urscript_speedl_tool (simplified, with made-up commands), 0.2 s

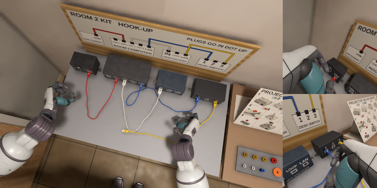R 240 1056 173, -25 78 58, 93 2 38, 14, tips 24 34 133, 26 83 136, 8 55 93. L -353 889 276, 53 70 48, 68 -1 -73, 14, tips 24 -34 133, 26 -83 135, 8 -54 93. Base. Camera 1160, 0 96 28, 100 0 0

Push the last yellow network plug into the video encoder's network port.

right: speedl(in_tool([0.009, -0.205, 0.014, 0.42, 0.05, -0.51]), a=5)
right: rq_move(225)
right: set_thumb([0.000, 0.000, 0.000])
right: set_index([0.000, 0.000, 0.000])
right: set_middle([0.000, 0.000, 0.000])
left: speedl(in_tool([0.000, 0.000, 0.000, 0.00, 0.00, 0.00]), a=5)
left: rq_move(225)
left: set_thumb([0.000, 0.000, 0.000])
left: set_index([0.000, 0.000, 0.000])
left: set_middle([0.000, 0.000, 0.000])
set_base([0.000, 0.000, 0.00])
